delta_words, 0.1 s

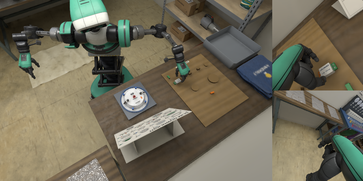R -690 857 651, 0 100 0, 2 0 -100, 55, tips 15 -1 125, 15 94 125, 6 43 74, -10 40 66, -22 39 60. L 289 1009 680, 0 100 -1, -49 1 87, 28, tips 15 -17 124, 15 -76 125, 7 -43 74, -10 -40 66, -22 -39 60. Base. Camera 1870, -3 87 50, 100 3 0

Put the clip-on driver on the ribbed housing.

R right 0 close 1t500500500i500500501m500500500r500500500l500500500 L down 8 ccw 2 close 1t500499500i500500500m500500500r500500499l500500500 B500500500
